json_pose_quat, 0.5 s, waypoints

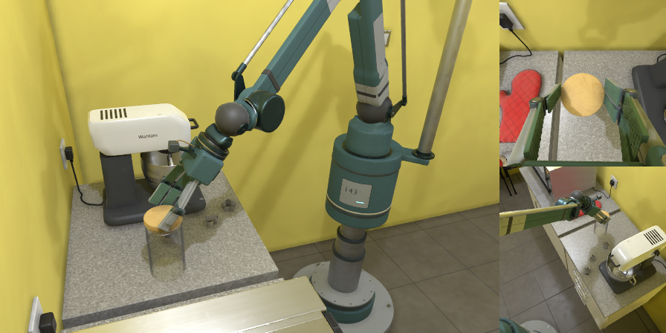R 936 -362 1074, 41 -44 -80, -73 -68 0, 98. Camera 1607 200 1680, -79 -38 -48, -44 90 3
{"arm": {"position": [0.936, -0.362, 1.074], "rotation": [0.128, 0.870, -0.377, 0.293], "gripper": 0.098}}

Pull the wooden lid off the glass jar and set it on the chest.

{"arm": {"position": [0.860, -0.319, 1.101], "rotation": [0.124, 0.873, -0.370, 0.293], "gripper": 0.089}}
